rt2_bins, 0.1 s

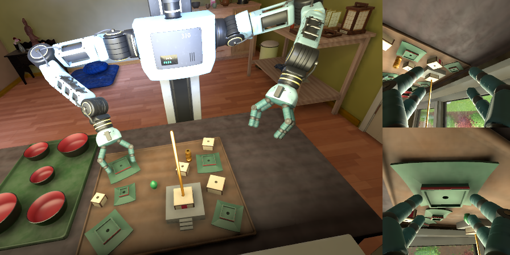R 419 -270 40, 56 25 -79, -40 92 0, 70, tips 18 -43 131, 19 43 131, -19 43 131, -19 -43 131. L 498 216 170, 35 -50 -79, 82 57 0, 67, tips 19 42 131, 19 -42 131, -19 -42 131, -19 42 131. Base. Camera 943 -47 567, -78 6 -62, 14 99 -8

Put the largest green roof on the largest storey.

0 128 127 127 128 127 129 125 128 133 128 128 123 128 128 123 128 128 133 128 128 128 128 128 128 128 102 128 128 128 128 128 128 128 128 128 128 128 128 128 128 128
